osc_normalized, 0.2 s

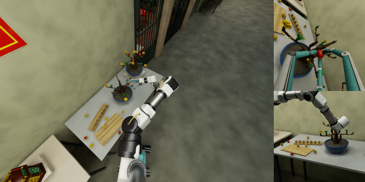R 157 -736 318, 92 9 -37, 25 -87 42, 24, tips 0 -16 197, 18 12 199, -14 11 198. Base. Head -83 58. Camera -25 -75 1256, 6 -53 -85, -99 -12 0

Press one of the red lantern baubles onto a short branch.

[0.004, -0.003, -0.001, 0.005, -0.005, 0.003, 0.75, 0.000, 0.000, 0.000, -0.012, -0.017, -0.016, 0.000, 0.000, 0.000, 0.000, 0.000, 0.000, 0.000, 0.000]
